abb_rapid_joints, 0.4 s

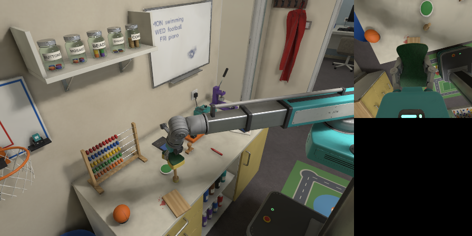R joints -54 134 133 -18 -82 67, 557 587 324, 33 -8 -94, -21 -98 1, 39. Torso joints 725. Camera 60 1060 955, 58 -61 -54, -74 -67 -4
MoveAbsJ [-53.6,134.3,132.6,-18.3,-82.3,67.1], vmax, fine, tool0;
g_MoveTo 38.8;
Set_torso [725.1];

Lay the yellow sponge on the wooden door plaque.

MoveAbsJ [-53.7,134.4,132.7,-18.5,-82.3,67.1], vmax, fine, tool0;
g_MoveTo 36.8;
Set_torso [677.3];
